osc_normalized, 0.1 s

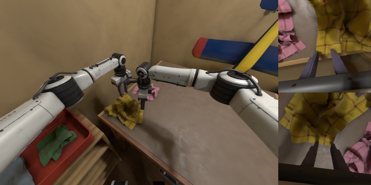R 521 -24 819, 0 0 -100, 99 -11 0, 38. L 629 113 819, 0 0 -100, -79 61 0, 39. Base. Head 0 45. Camera 151 0 1305, 71 0 -71, 0 -100 0

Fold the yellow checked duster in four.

[0.002, 0.002, -0.039, 0.000, 0.000, 0.000, 0.40, -0.001, 0.000, -0.042, 0.000, 0.000, 0.000, 0.39, 0.000, 0.000, 0.000, 0.000, 0.000]
